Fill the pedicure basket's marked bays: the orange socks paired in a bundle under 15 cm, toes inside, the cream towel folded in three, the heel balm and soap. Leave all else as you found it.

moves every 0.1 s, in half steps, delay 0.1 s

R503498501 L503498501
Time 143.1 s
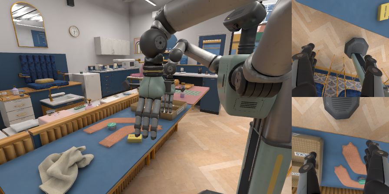C515 R535574465501600500469500405126t500425645i523574647m500574647r477574647e566479528 L505548358500600501531499595126t500576645i523426647m500426647r477426647e564462313

Li500498499r500498499
Li500490495r500490495
Li500486493r500486493
Li500480489r500480489
Li500484491r500484491
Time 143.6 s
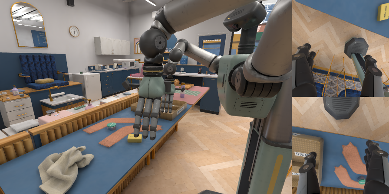C515 R535574465501600500469501405126t500425645i523574647m500574647r477574647e566479528 L505548358501600501531499595126t500576645i523416642m500426647r477416642e564462313

Li500487491r500487491
Li500491492r500491492
hold
hold
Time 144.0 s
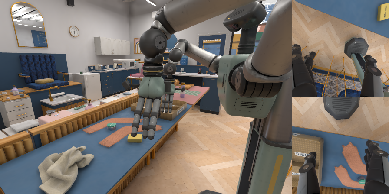C515 R535574465501600500469501405126t500425645i523574647m500574647r477574647e566479528 L505548358500600501531499595126t500576645i523400632m500426647r477400632e564462313

Ri500503499r500503499
Ri500511495r500511495 Li500499500r500499500
Ri500517491r500517491
Ri500519489r500519489
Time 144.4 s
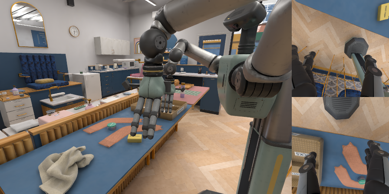C515 R535574465501600500469501405126t500425645i523582643m500574647r477582643e566479528 L505548358500600501531499595126t500576645i523397628m500426647r477397628e564462313

Ri500514491r500514491
Ri500512491r500512491
Ri500509493r500509493
hold
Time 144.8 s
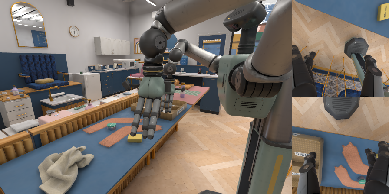C515 R535574465501600500469501405126t500424645i523598632m500574647r477598632e566479528 L505548358500600501531499595126t500576645i523397629m500426647r477397629e564462313

Ri500504497r500504497
R503496501 L503494501
R503484501e500486500 L503482501e496484502
R503468501e498470501 L503466503e496466502
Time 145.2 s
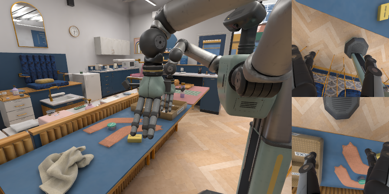C515 R535573465501600500469501405126t500424645i523603629m500574647r477603629e566478528 L505547358501600501531499595126t500576645i523398629m500426647r477398629e564461313

R503454501e500458500 L505454502e497454503
R505446502e502454499 L504446500e500452504
R503446503e502454499 L503446501e500454504
R503454501e500458500 L503454501e497456503
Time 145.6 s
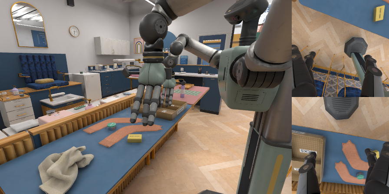C515 R535562465501600500469501405126t500424645i523603629m500574647r477603629e567467528 L505536358500600501531499595126t500576645i523398629m500426647r477398629e565451313

R503462501e497462499 L503460501e494460502
R503462501e497462499 L503460501e494458502
R503460501e497460499 L503458501e496458502
R503456501e499458498 L504456500e497456503
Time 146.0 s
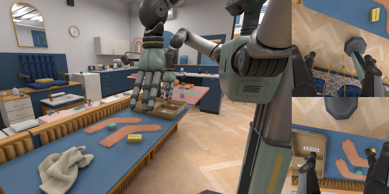C515 R535553465501600500469501405126t500424645i523603629m500574647r477603629e567459528 L505527358501600501531499595126t500576645i523398629m500426647r477398629e565442313

R503456501e499460498 L505456502e496458502
R503466501e496464500 L503464503e494462500
R503480501e494476500 L503480501e491472499
L503494501e494488500
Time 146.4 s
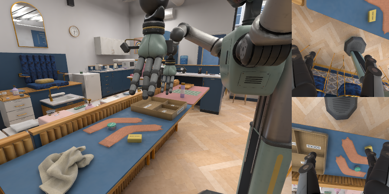C515 R535547465501600500469501405126t500424645i523603629m500574647r477603629e566452528 L505520358500600501531499595126t500576645i523398629m500426647r477398629e565436313

hold
hold
hold
hold
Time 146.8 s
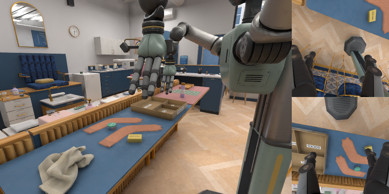C515 R535546465501600500469501405126t500424645i523603629m500574647r477603629e566451528 L505521358501600501531499595126t500576645i523398629m500426647r477398629e564434313

B502502497
B506509490
B513518480
B521528469
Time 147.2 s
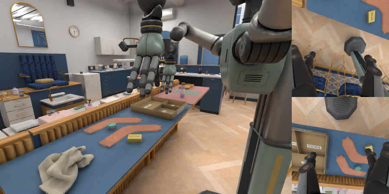C515 R534546466501600500466500406126t500424645i523603629m500574647r477603629e566451527 L501520360500600501534499594126t500576645i523398629m500426647r477398629e557434312

B528537459
B533542452
B537547446
B540550441
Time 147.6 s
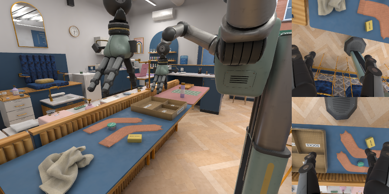C515 R523546466501600500456501410126t500424645i523603629m500574647r477603629e563451524 L477521364501600501545499589126t500576645i523398629m500426647r477398629e534434311

B540550441
B540550442
B537547445
B534543449
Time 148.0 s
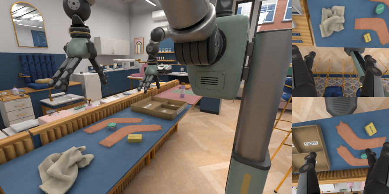C515 R506546470501600500439501421126t500424645i523603629m500574647r477603629e557451519 L441521379501600501562499579126t500576645i523398629m500426647r477398629e482434317

B530538456
B524531464
B517522474
B509512485
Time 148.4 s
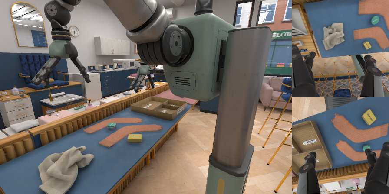C515 R497547474501600500430501428126t500424645i523603629m500574647r477603629e554451517 L422521391501600500570499571126t500576645i523398629m500426647r477398629e457434324

hold
hold
hold
R500500500
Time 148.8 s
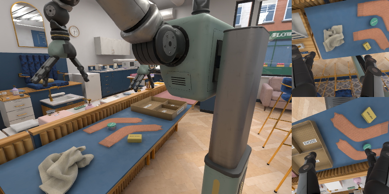C515 R498546474501600500430500429126t500424645i523603629m500574647r477603629e554451517 L423520392501600501571499571126t500576645i523398629m500426647r477398629e455434325

hold
hold
hold
hold
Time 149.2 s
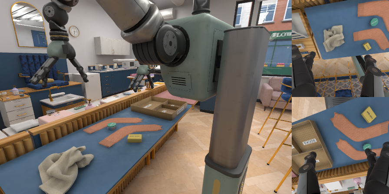C515 R497547474501600500430501429126t500424645i523603629m500574647r477603629e553451516 L422521392501600501571499571126t500576645i523398629m500426647r477398629e455434325

hold
hold
R496520510500516500500t500503500m500498500 Lt500497500m500503500
R486544523500534500500t500506500m500494500 Lt500494500m500506500
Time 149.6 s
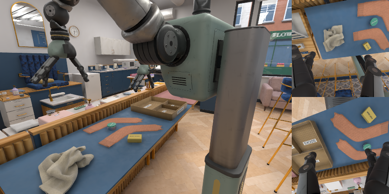C515 R497548475501600500427501432126t500425645i523603629m500573647r477603629e553452517 L422520392501600501571499571126t500575645i523398629m500427647r477398629e455434325

R479570539501550502500t500509500m500491500 Lt500491500m500509500
R474586548501562502500t500510500m500489500 Lt500490500m500510500
R476598547501564502500t500510500m500489500e478570516 Lt500490500m500511500
R478602542501558502500t500508500m500489500e479570513 Lt500492500m500511500
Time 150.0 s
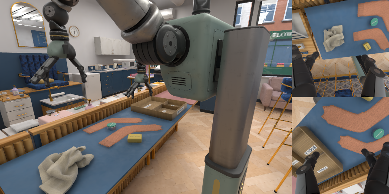C515 R492566484501600500405501469107t500436646i523603629m500561647r477603629e549465520 L422520392501600501571499571108t500564646i523398629m500439647r477398629e455434325

R483596533501546502500t500507499m500489499e483570511 Lt500493500m500511500
R488586524501534502500t500506499m500489499e486564508 Lt500494500m500511500
R494574516501524502500t500506500m500489500e486552502 Lt500494499m500511500
R496552510501516502500t500507500m500489500e492534501 Lt500493499m500511500
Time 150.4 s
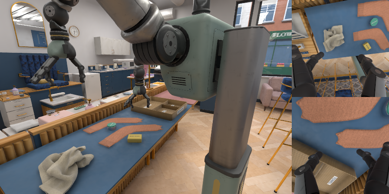C515 R489584489501600500400501495089t500443645i523603629m500550646r477603629e546476522 L422520392501600501571499571090t500558646i523398629m500450647r477398629e455434325

R500528504t500508500m500489500e496520502 Lt500492499m500511500
Rt500509500m500495500e497504499 Lt500492500m500505500
R502498499t500509500m500495500 Lt500491500m500505500
Rt500509499m500496500 Lt500491500m500504500
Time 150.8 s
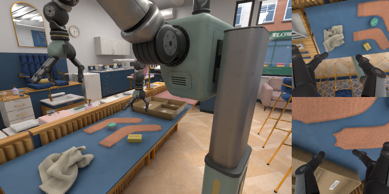C515 R488589490500600500400500499072t500450645i523603629m500539646r477603629e544481521 L422521392501600501571499571072t500550645i523398629m500460647r477398629e455434325

Rt500509499m500497500 Lt500491500
Rt500509500 Lt500491500
R504498500t500505500i500498501m500489499r500498501 L504498500t500495499i500501501m500512498r500501501
Rt500501500i500500499m500499500r500500499 L506496500t500500499i500500499m500501500r500500499
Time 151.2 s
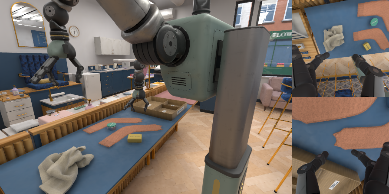C515 R488589490500600500400500499057t500460645i523602630m500535646r477602630e544481521 L422520392501600501571499571056t500540645i523398629m500465647r477398629e455434325

R504496500t500502500i500501499r500501499 Lt500498500
Ri500502499r500502499
Li500496496m500497500r500496496
Li500496496r500496496
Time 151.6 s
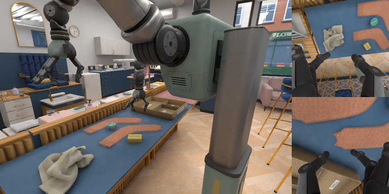C515 R488589490500600500400500499056t500461645i523604628m500535646r477604628e544481522 L423520392501600501571499571055t500539645i523401632m500465647r477401632e455434325

Rm500501500 Li500496496r500496496
L502498499500498500500i500496496r500496496
L500498494502496499500i500496496r500496496
L496500491506494500500i500496496r500496496
L492502486508490499500
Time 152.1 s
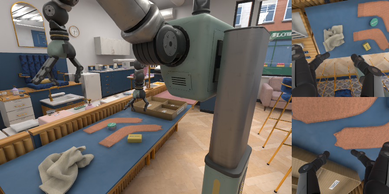C515 R488589490500600500400500499056t500462645i523603629m500536646r477603629e544481522 L422520391501600502569498572056t500538645i523401632m500464647r477401632e455436323

L489504483507486497500
L486506482509484496500e498522475
L485510480514484496500i500496496r500496496e500528470
L485514480515482494500e500536463
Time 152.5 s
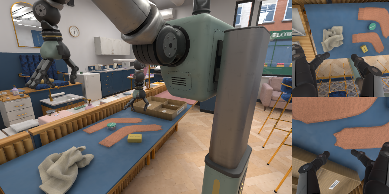C515 R488589490500600500400500499056t500462645i523603629m500536646r477603629e544481522 L419521388503600508562492578056t500538645i523401633m500464647r477401633e455440318

L487518479515480494500e494548464
L486524482516480491500i500496496r500496496
L488530486517480489500
L490538491517482489500
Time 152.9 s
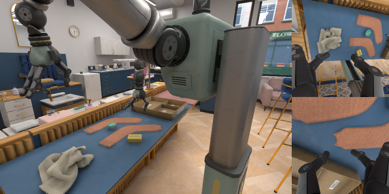C515 R488589490500600500400500499056t500462645i523603629m500536646r477603629e544480522 L415526385507598521550479584056t500538645i523402633m500464647r477402633e454450309

L492542501516482487500i500496496r500496496e483574475
L498548510517484484500e477584481
L500552520516486482500e474586489
L504554531515490483500e470584502
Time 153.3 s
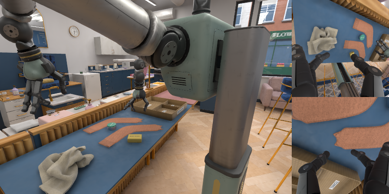C515 R488589490500600500400500499056t500462645i523603629m500536646r477603629e544481522 L412537385515592537534461586056t500538645i523402633m500464647r477402633e450470303

L510558544514492481500i500496496r500496496e466584512
L513556557512496482500e460582523
L520552568510498483500e454580536
L523550577508502484500e454580545
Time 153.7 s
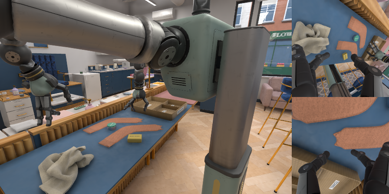C515 R488589490500600500400500499056t500462645i523603629m500536646r477603629e545481522 L414549396526585546523448582056t500538645i523402633m500464647r477402633e442487307

Re496502495 L528544582505506487500i500496496r500496496e453566559
L532540586502510488500e449554571
L531532591499512492500e453536578
L535528589495514493500e451528590
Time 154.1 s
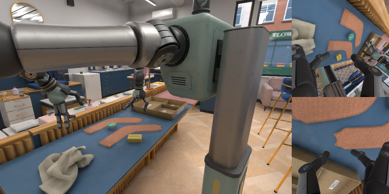C515 R488589490500600500400500499056t500462645i523603629m500536646r477603629e545481522 L420559414537580547521444580056t500538645i523402633m500464647r477402633e433499321

L534518586493514499500i500496496r500496496e459516589
L534516581490516502500e463504593
L528510573490516506500e464490595
L521506567487516510500e471478597
